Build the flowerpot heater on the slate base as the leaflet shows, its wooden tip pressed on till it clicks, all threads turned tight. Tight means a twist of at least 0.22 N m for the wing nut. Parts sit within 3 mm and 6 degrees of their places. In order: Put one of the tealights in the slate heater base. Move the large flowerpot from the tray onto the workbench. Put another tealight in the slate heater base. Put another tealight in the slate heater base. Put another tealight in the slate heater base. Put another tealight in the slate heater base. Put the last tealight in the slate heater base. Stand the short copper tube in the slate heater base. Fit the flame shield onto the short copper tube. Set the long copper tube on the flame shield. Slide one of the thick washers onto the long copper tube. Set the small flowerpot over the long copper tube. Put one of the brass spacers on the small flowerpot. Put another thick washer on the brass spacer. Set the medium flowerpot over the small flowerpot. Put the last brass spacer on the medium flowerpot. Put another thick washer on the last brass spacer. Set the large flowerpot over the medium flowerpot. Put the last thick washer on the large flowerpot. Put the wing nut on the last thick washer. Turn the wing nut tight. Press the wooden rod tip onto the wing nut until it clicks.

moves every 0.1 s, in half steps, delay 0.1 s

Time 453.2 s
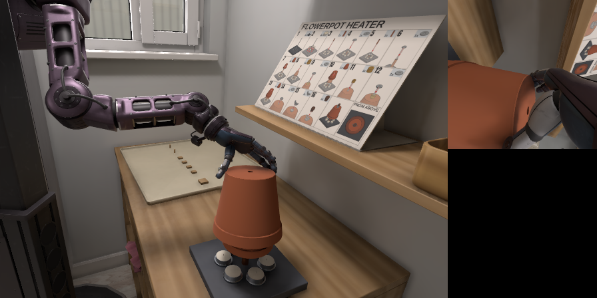C522 R517571388520566428596499526081t513476596i519602597m503602599r490597599l476594582e420537397

Rt502535509i499474507m500487502
Rm500488503
Rt501535506i499470508m500483505r500495502l500496503
Ri499469508m501482505
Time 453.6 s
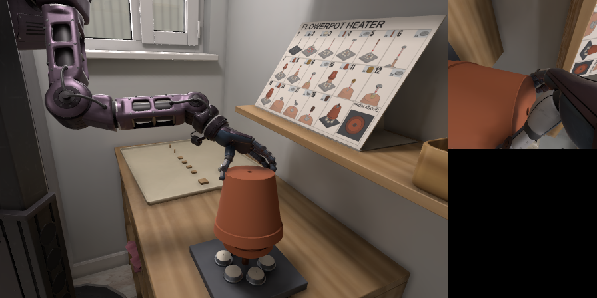C522 R516571388520566428596499526081t514484600i518599598m503600598r490596599l476593582e420537397

Rt500535506r500496502
hold
hold
R501496493505502504500t499535505
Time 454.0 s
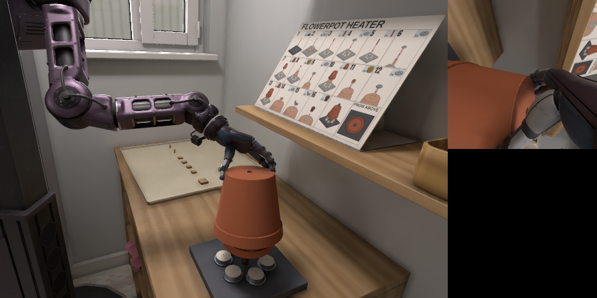C522 R516571388521566428596499527081t514483600i519598599m503599600r490592601l476589585e420537397

R506492490512502505500
R507488489515500505500
R508488491515500505500
R504490495
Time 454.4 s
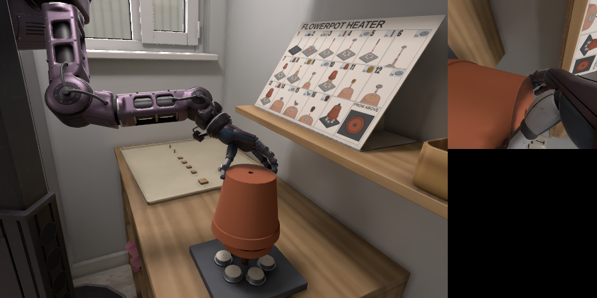C522 R518570386518572433597500526081t515481599i519596600m504596601r490591602l476589585e422535395

R501492502t497537507i498473506m500486503
hold
hold
hold
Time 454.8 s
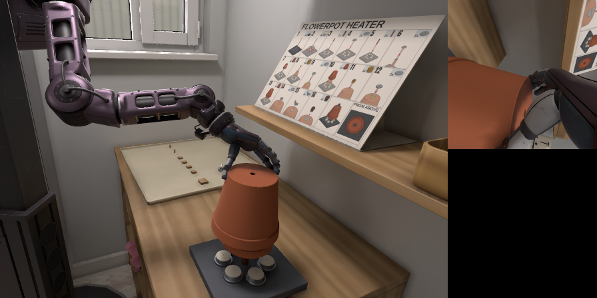C522 R518569386517574435597501526081t515481599i519595601m504596602r490591602l476589585e423534393

R498494505t496537507
R499494507
hold
Rt495537507m501487502
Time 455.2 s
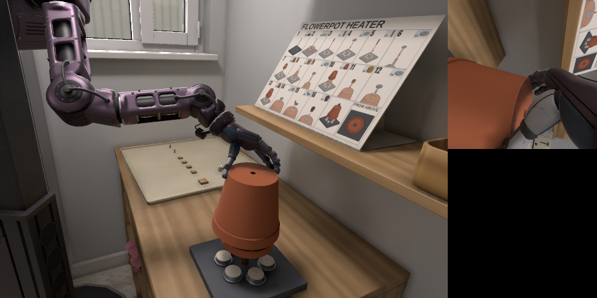C522 R519569386517574435597501526081t515481599i519595601m504596602r490591602l476589585e424534394

R496502505
R495510503
R497516502
R498520504
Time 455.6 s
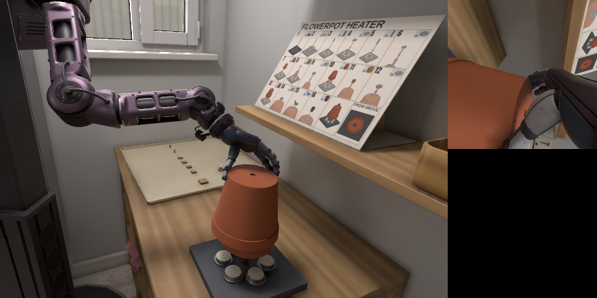C522 R519571386517574435597501526081t513481599i519595601m505596602r490591602l476589585e423534394

R498522505t497536507i498475506
R498526504
R498526504
R497524502t497534507
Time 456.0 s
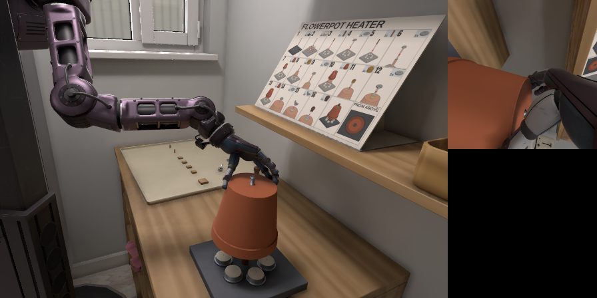C522 R519577386517574435597501526081t513481599i520595601m505596602r490591602l476589585e423536396

R498512504t497532507i498477505m500488502
R496502505t497531507
Rt497530507i498478505
hold
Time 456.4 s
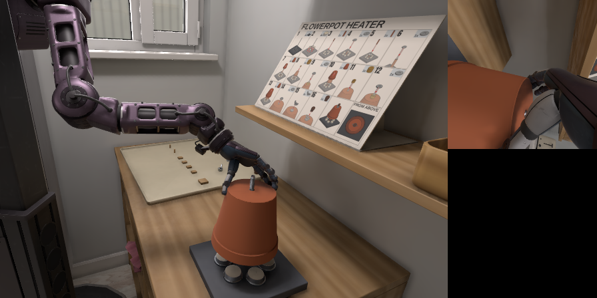C522 R519580387517574435597500526081t512480599i519595601m504596602r490591602l476589585e423537398

Rt498530507
R498500501t499517506i499489504m500494501
R498498501t501500500i501500500m501500500
Rt500498499i500502499m500502499r500502499l500502498
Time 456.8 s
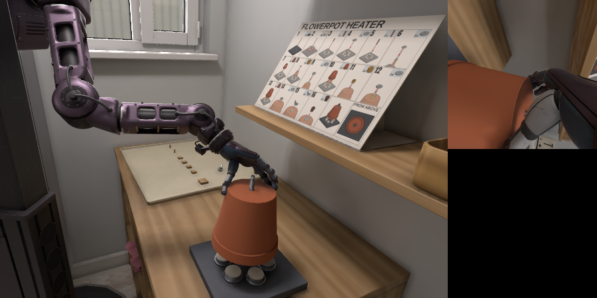C522 R519580387517574435597500526081t512480599i519596601m504597601r490591602l476589585e423537398

Rt500497497i500504497m500504497r500505497l500504497
Rt501493493i499510492m500509493r500515490l499511491
Rt499489489i499513489m499512491r500518487l499512489
R497490502t499493492i499510492m499509493r500513490l499509491
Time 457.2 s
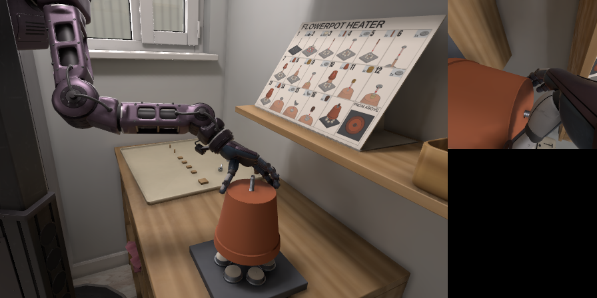C522 R519580386517574435597501526081t514473594i519603595m504604596r490602595l476597579e424537398

R498478504l499506493
R497464502t500499499i499501499
R499452503
R499446503
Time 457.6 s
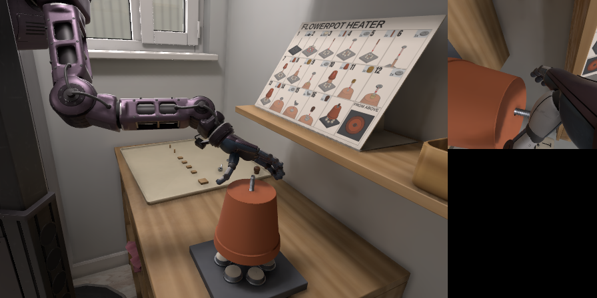C522 R518575386517574435597501526081t512469589i518610589m504610591r489611588l474605570e423536396

R499444503
R497450502
R497458502
R497470502
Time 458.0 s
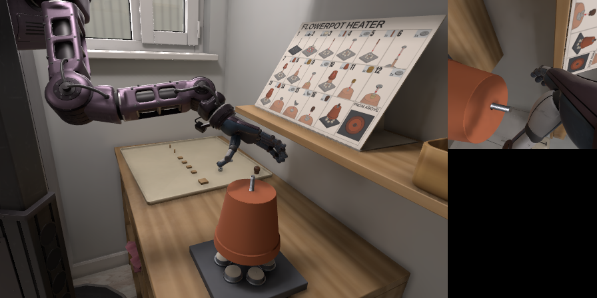C522 R519564386517574435597501526081t513469589i518610589m503610591r489611588l474605570e424533392

hold
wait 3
Ri500500501
Rt500502502i499497503m500494503r500499501
Rt500507507i497490508m500467506r500479509l500495506
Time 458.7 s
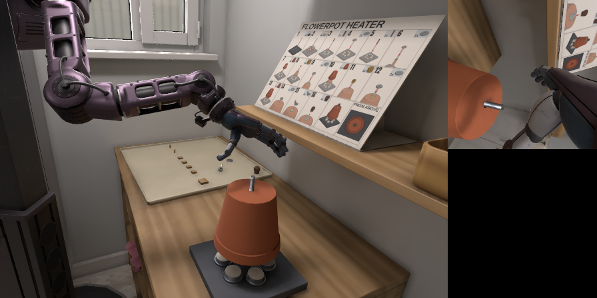C522 R519562386517574435597501526081t513469589i518611589m503610591r489611588l474605570e424532391

R499498503t500514512i496484512m500439492r500443503l503465519
Rt501517512i497483511m501439471r501432479l507436506
Rt502514508i498487507m502462466r502450459l508438475
Rt500508503l504466464
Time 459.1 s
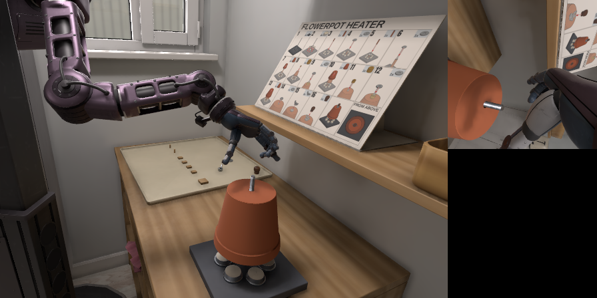C522 R519561387517574435597501526079t513482600i514596601m504550584r490554590l478568588e425532391

Rm501497493r501495485l502491477
Rm500500498l500499491
R496498505t500507501i500495501r500500498
R490494519504496502500t500510499i500489497
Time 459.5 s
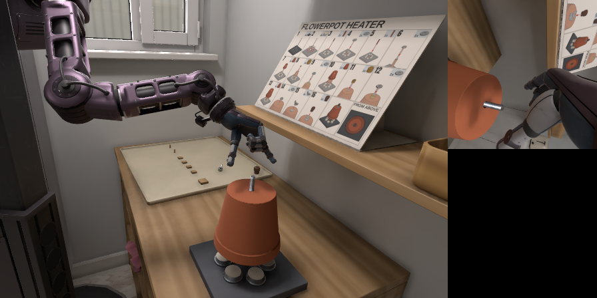C522 R519561387517574435597501526061t513489603i513588604m505537563r491534557l482532553e425532391

R485492538509490504500t500513494i500488492r500500499
R478486563514484508500t500512488i500490488
R471482583519480510500t500511489i500492490
R466480595523478512500t500508500i501493500m500500499r500500499l501501499
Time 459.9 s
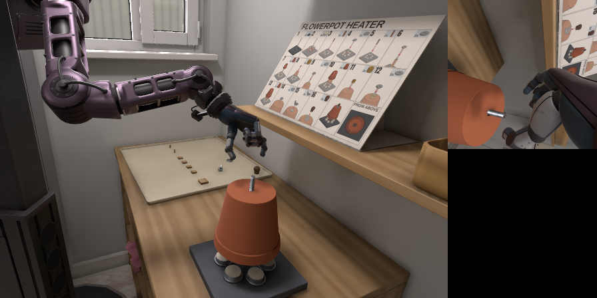C522 R516560394519578441595502532038t513505598i513573597m505537562r491534555l482532551e424532391

R466480598523478512500t499499499i500497497m500499500r501500500
R467478599524476514500t500504498i500497499r501500500
R468478598524476514500t501515493i502487494m501500498r500500498l500500498e522480485
R467480597523476512500t500501497i500500498m501500500r499500500l500499500e530462472
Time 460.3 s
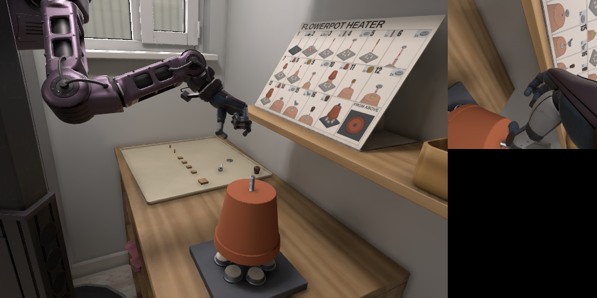C522 R510556414520588457588503547028t513510594i513566593m505536562r492534555l482533550e424532391

R470484588521478513500i499505499m500500501e530470480
R476486571518482511500l500500501e523486496
R483490551513488506500r500500501e517488497
R489494529506494503500e511488496
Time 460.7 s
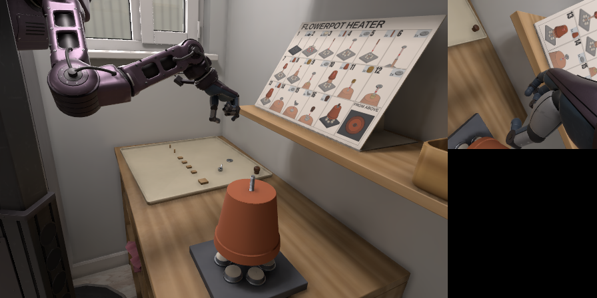C522 R504553432517595473579502561027t513512591i513567591m505536562r491534555l482533550e429527387

hold
hold
hold
hold
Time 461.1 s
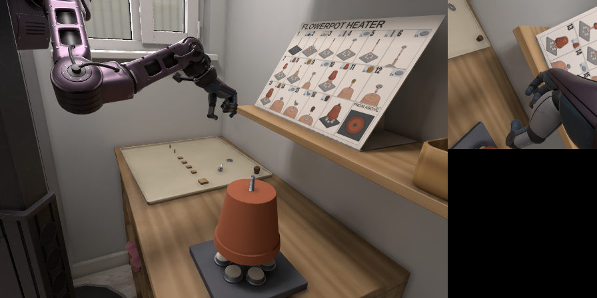C522 R503552436517596477578502563028t513512591i513568591m505536562r491534555l482533550e430525387

hold
hold
R499500503
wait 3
R498502504
R499508503e502508499
R498516501e502518499
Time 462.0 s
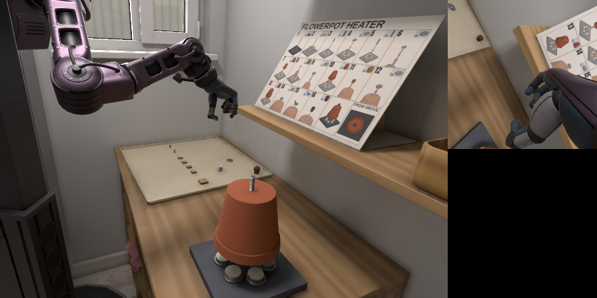C522 R503553436517596477578502563028t513512591i513568591m505536562r491534555l482533550e430525387

R498526501e502528499
R498534504e500536500
R498544504e500542500
R498550504e498546501
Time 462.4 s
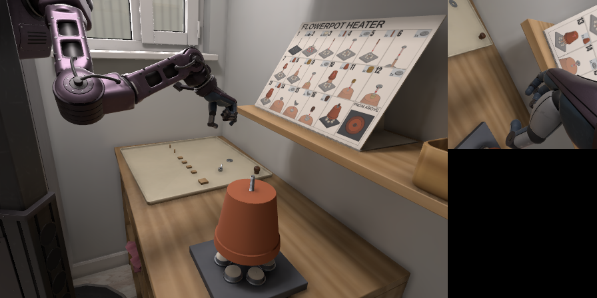C522 R503559436517596477578502563028t513512591i513568591m505536562r491534555l482533550e430531387

R498552501e497548502
R498546501e498546501
R497542502e500542500
R498540504e502542499
